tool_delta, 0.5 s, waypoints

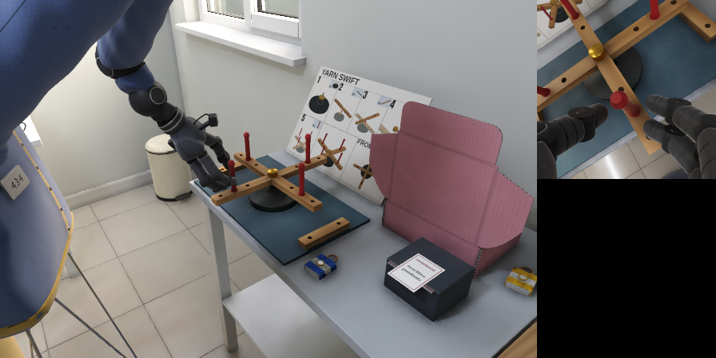R -126 483 868, 51 83 23, 0 27 -96, 40, tips 0 -32 176, 15 30 178, -15 31 178. Base. Camera 617, -2 50 86, 100 4 0

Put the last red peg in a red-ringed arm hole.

R547474395500500500499t500500500i500500500m500500500 B500500500
